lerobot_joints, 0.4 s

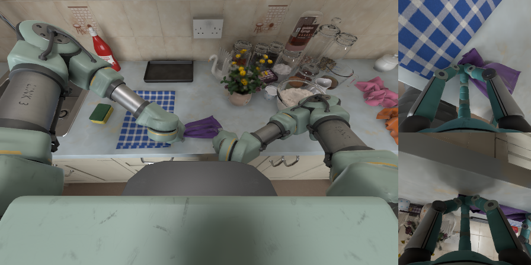R joints 66 25 -110 142 74 -139 93, 377 -95 936, 61 -1 -79, 20 97 14, 0, tips 0 -5 146, 6 4 145, -5 5 145. L joints 94 20 -129 133 -164 88 87, 405 97 932, 42 -1 -91, 88 -26 40, 0, tips 0 5 147, 2 -4 146, -9 -7 147. Torso joints 466. Base. Head 0 60. Camera 93 0 1484, 50 0 -87, 0 -100 0
{"right_j1.pos": 66.2, "right_j2.pos": 24.8, "right_j3.pos": -109.5, "right_j4.pos": 141.6, "right_j5.pos": 73.8, "right_j6.pos": -139.2, "right_j7.pos": 93.0, "right_grip.pos": 0, "right_thumb_x.pos": 0.0, "right_thumb_y.pos": -5.4, "right_thumb_z.pos": 146.1, "right_index_x.pos": 6.3, "right_index_y.pos": 3.8, "right_index_z.pos": 144.9, "right_middle_x.pos": -5.2, "right_middle_y.pos": 4.5, "right_middle_z.pos": 145.1, "left_j1.pos": 94.1, "left_j2.pos": 19.6, "left_j3.pos": -129.4, "left_j4.pos": 133.4, "left_j5.pos": -164.0, "left_j6.pos": 88.3, "left_j7.pos": 87.3, "left_grip.pos": 0, "left_thumb_x.pos": 0.0, "left_thumb_y.pos": 5.2, "left_thumb_z.pos": 146.8, "left_index_x.pos": 2.4, "left_index_y.pos": -4.4, "left_index_z.pos": 146.2, "left_middle_x.pos": -9.5, "left_middle_y.pos": -6.5, "left_middle_z.pos": 146.6, "t1.pos": 465.5, "forward.pos": 0.0, "left.pos": 0.0, "turn_left.pos": 0.0, "pan.pos": 0.1, "tilt.pos": 60.1}

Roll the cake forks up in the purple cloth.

{"right_j1.pos": 73.8, "right_j2.pos": 27.7, "right_j3.pos": -99.8, "right_j4.pos": 140.0, "right_j5.pos": 87.4, "right_j6.pos": -126.4, "right_j7.pos": 80.5, "right_grip.pos": 25, "right_thumb_x.pos": 0.0, "right_thumb_y.pos": -25.6, "right_thumb_z.pos": 146.7, "right_index_x.pos": 21.9, "right_index_y.pos": 12.3, "right_index_z.pos": 146.3, "right_middle_x.pos": -22.8, "right_middle_y.pos": 13.3, "right_middle_z.pos": 146.6, "left_j1.pos": 94.0, "left_j2.pos": 19.6, "left_j3.pos": -129.4, "left_j4.pos": 133.3, "left_j5.pos": -164.0, "left_j6.pos": 88.3, "left_j7.pos": 87.3, "left_grip.pos": 17, "left_thumb_x.pos": 0.0, "left_thumb_y.pos": -16.1, "left_thumb_z.pos": 133.0, "left_index_x.pos": -21.4, "left_index_y.pos": 12.1, "left_index_z.pos": 124.8, "left_middle_x.pos": 16.4, "left_middle_y.pos": 9.8, "left_middle_z.pos": 126.8, "t1.pos": 465.6, "forward.pos": 0.0, "left.pos": 0.0, "turn_left.pos": 0.0, "pan.pos": 0.1, "tilt.pos": 60.1}
